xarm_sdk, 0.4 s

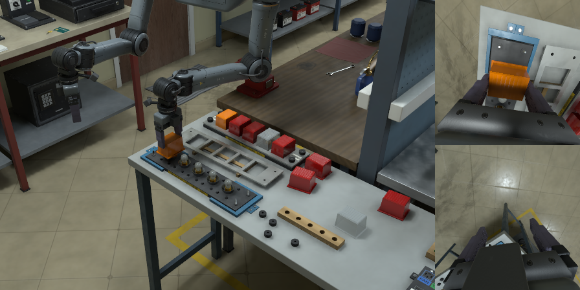R 540 -246 208, 0 0 -100, -63 -78 0, 94. L 382 52 100, -1 0 -100, -98 19 1, 74. Base. Camera 1625 1054 1154, -70 -45 -56, -53 85 -1
right.set_servo_cartesian([540.0, -245.6, 207.5, 179.9, -0.1, -38.7])
right.set_gripper_position(850)
left.set_servo_cartesian([381.9, 51.5, 100.4, 179.5, 0.1, -100.7])
left.set_gripper_position(666)
base.move(0.0, 0.0, 0.0)

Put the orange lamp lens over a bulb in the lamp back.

right.set_servo_cartesian([540.1, -245.7, 207.6, 179.9, -0.1, -38.8])
left.set_servo_cartesian([381.7, 51.6, 67.4, 179.6, 0.2, -100.7])
left.set_gripper_position(647)
base.move(0.0, 0.2, 0.0)
